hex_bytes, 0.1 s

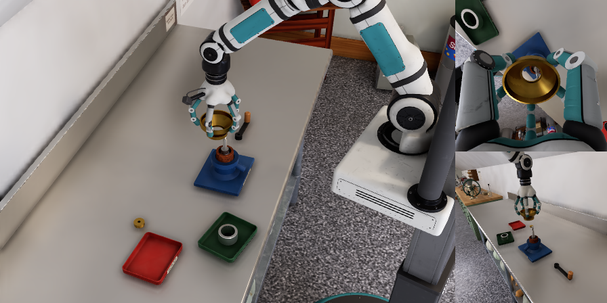R -28 1080 1368, 0 100 1, 31 -1 95, 94, tips 0 -55 146, 52 -17 146, 32 44 146, -32 44 146, -52 -17 146. Base. Camera 1335, 0 66 75, 100 0 0

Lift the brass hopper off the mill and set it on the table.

82E6FD889800800800802800800800800800800800800800800800800800800800800800800
